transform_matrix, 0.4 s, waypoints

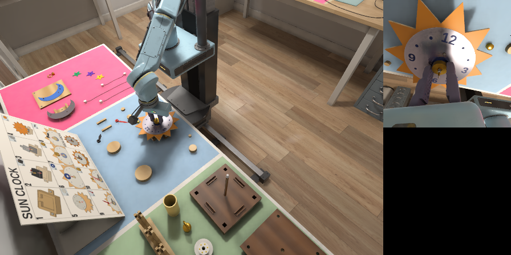R 465 482 860, 1 0 -100, 51 -86 1, 25. Base. Camera 696 1041 1525, -36 -50 -79, -76 65 -6
matrix: 0.862 0.506 0.009 0.465 0.506 -0.862 -0.004 0.482 0.006 0.007 -1.000 0.860; gripper: 0.025
base: 0.000 0.000 0.000

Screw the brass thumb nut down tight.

matrix: 0.892 0.452 0.008 0.465 0.452 -0.892 -0.004 0.479 0.006 0.007 -1.000 0.859; gripper: 0.040
